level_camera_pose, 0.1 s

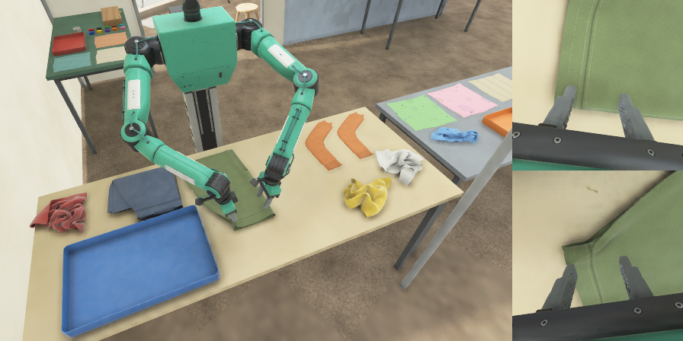R -121 1025 762, 15 98 15, -39 -7 92, 55. L 8 1024 826, -27 96 -3, -39 -8 92, 55. Base. Camera 1870, -1 72 70, 100 2 0
R470756440515598515461493592055 L502756456473596497461492592055 B500500500

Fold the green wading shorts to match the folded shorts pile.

R473757437519597516463492592055 L505756450476597501465491593055
